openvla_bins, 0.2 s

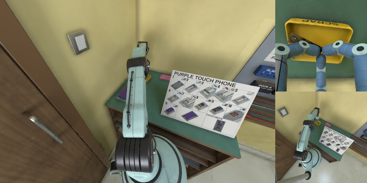R 43 -168 979, 2 71 70, -57 -57 59, 6, tips 0 -11 132, 10 5 133, -10 6 133. Base. Head -97 43. Camera 599, 0 -73 -68

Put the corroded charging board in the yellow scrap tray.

128 128 128 128 129 129 0 128 128 128 128 128 128 128 128 128 128 128 128 128 128
